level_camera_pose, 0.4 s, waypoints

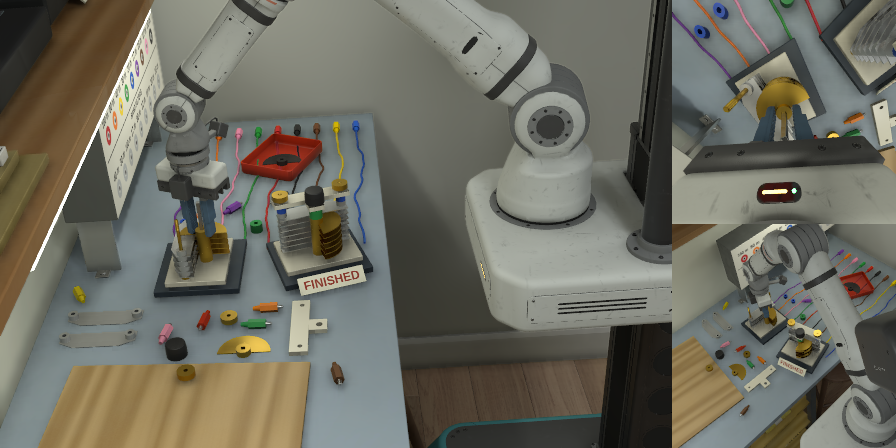R -282 833 1385, 1 100 1, 91 -1 -41, 24. Base. Camera 924, -3 52 85, 100 6 0
R429708596501600501591499459024 B500500500

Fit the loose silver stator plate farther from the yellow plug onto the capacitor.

R430707596501600501591499459033
